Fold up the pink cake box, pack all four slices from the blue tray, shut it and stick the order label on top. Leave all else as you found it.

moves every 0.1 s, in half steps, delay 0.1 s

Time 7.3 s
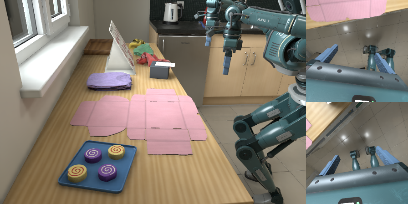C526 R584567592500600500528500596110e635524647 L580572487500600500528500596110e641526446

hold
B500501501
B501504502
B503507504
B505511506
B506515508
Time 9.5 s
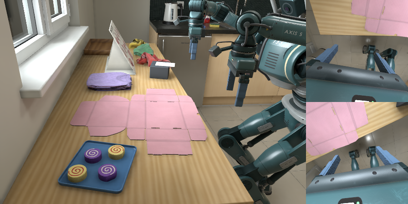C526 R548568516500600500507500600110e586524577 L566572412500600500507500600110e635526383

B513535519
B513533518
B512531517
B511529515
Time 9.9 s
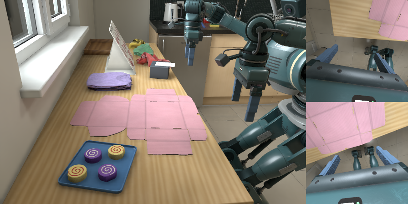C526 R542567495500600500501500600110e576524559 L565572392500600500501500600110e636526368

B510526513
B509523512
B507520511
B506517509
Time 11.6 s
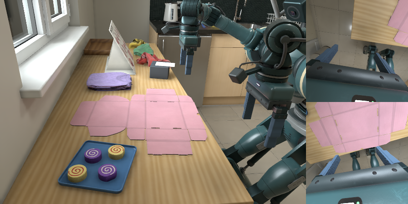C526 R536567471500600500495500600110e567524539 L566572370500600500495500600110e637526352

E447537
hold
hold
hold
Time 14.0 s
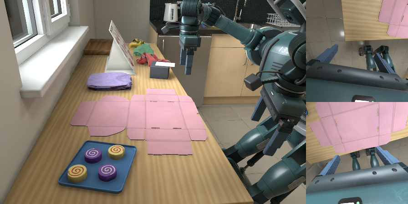C526 R536567471500600500495500600110e567524539 L569576373488598519515483597110e646544346

L488506536509522512500e486546493
L486504541509526512500e480542493
L484502545507528512500
L482498551505530512500e466538499
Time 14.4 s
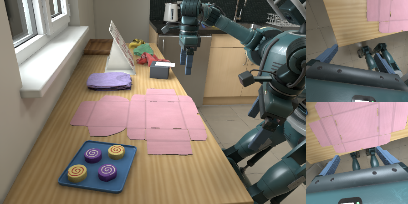C526 R536567471500600500495500600110e567524539 L566577382483595528535479591110e641553345

Re500496502 L480494555503530514500e462528500
L479488557501532516500e458520502
L481484561499534516500e452516504
L483482561497536514500e450506506
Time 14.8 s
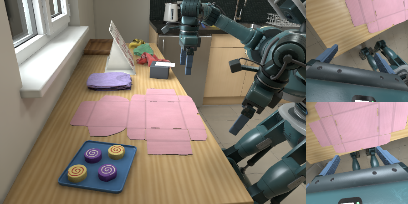C526 R536567471500600500495500600110e567523539 L562575393481593533556483581110e635558346

L485478561493536516500e450496508
L487476562491534518500e452490508
L491476560489534516500e452486510
Re502500500 L494474556487534515500e453478514
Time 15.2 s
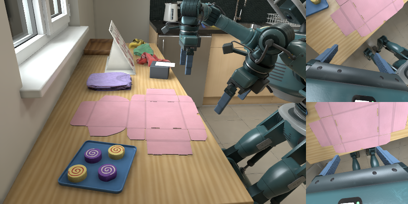C526 R536568471500600500495500600110e567523539 L559571406479592533577495564110e624558348

L496474552485532515500e459470514
L498474548483530515500e461464516
L500476544483530515500e465464517
L502478540481526513500e471462515
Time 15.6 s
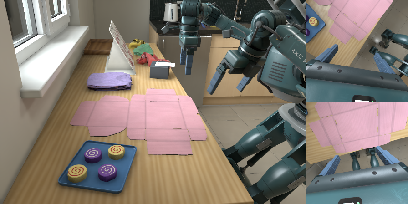C526 R536567471500600500495500600110e567523539 L558564419475593526591513540110e612550352

L505480534481524513500e475458517
L505480528481522513500e481460515
L503482524481520511500e483458517
L503484520482516509500e487460515
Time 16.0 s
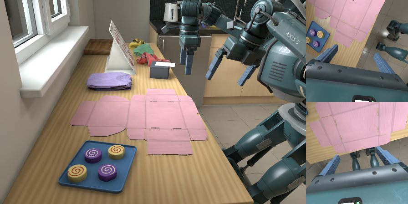C526 R536567471500600500495500600110e567523539 L559560424470594518594525523110e608543354

L505486516484514509500e491466514
L505488514486512509500e495468512
L504490510486510507500e495472512
L502492508488508505500e498474510
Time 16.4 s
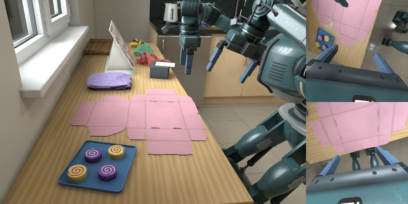C526 R536567471500600500495500600110e567523539 L560557428465593508593535509110e606533358

L502492506492506504500e500480508
L502494504494504504500e500486506
L502498502496504502500
L500498500
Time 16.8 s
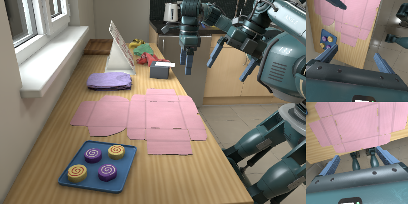C526 R536567471500600500495500600110e567523539 L560556429463593504593537503110e605530360

hold
L500500500
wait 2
R492512502494500500460 L500512508500500500490
R482526503486500501460 L499526518
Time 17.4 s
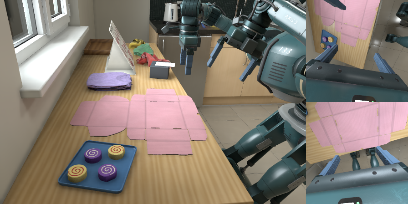C526 R536568471500600499495501600110e566524540 L560556429463593505593537503109e605530360

R468548509476500503460 L499546534
R456566510468500503460 L498560546
R447576512462500502460 L498570552
R445578512458500502460 L498572554e457502532
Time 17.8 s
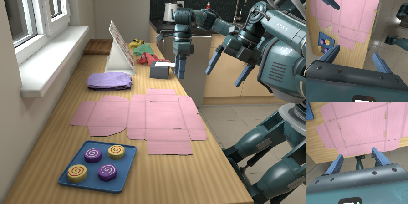C526 R528579472499598479495520598077e564536552 L559567437462593504593537503100e598532364

R447580512456498504460 L498574554
R447580514458498504460 L498574554500500500500
R454576510464500502460 L498572552
R462574502472500503460 L500572552
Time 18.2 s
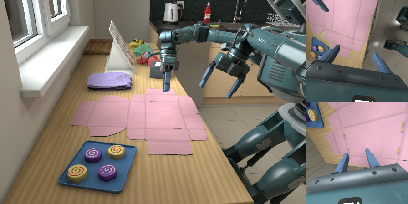C526 R516596475498586450493550586041e564554563 L559583449462593504593538503100e587534373

R476568495482500503463 L500572554500500500500
R488560489492500502500 L498572554
R496544490 L498572552e457526558
R500528492 L498566548
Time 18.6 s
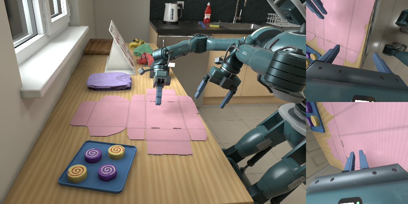C526 R512610474497580440493560580005e564564562 L558599461462593504593538503100e576540386

R502512496 L498548536
L499532524
L500516510
R500500500
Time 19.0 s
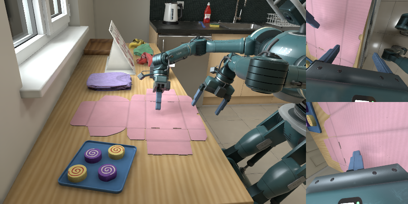C526 R512613473496580440493560580000e564565562 L558609467462592504592538503100e572543392

L500500500
hold
R500502500
R500506498
R500514494
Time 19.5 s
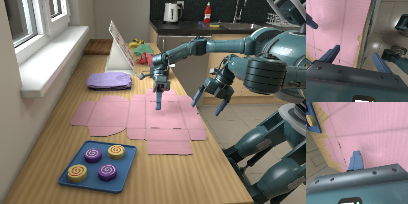C526 R512613473496580440493560580000e564565562 L558609468462592504592538503100e572544392

R500520492
R500522492
R500518492
R500516494
